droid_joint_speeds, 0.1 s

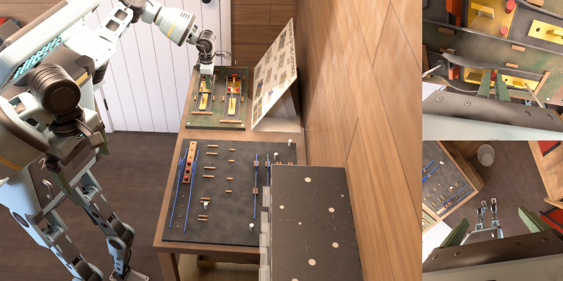R joints 139 33 -84 89 -57 114 -115, 396 -171 491, 0 0 -100, 0 -100 0, 110. L joints 72 109 -89 95 -82 61 6, 209 678 66, 0 0 -100, 37 -93 0, 11. Torso joints 496. Base. Camera 919 -540 1124, -36 61 -70, 88 47 -5

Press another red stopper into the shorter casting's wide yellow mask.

[0.00, 0.00, 0.00, 0.00, 0.00, 0.00, 0.00, 0.00, 0.00, 0.00, 0.00, 0.00, 0.00, 0.00, 0.00, 1.00, 0.000, 0.000, 0.000, 0.00]
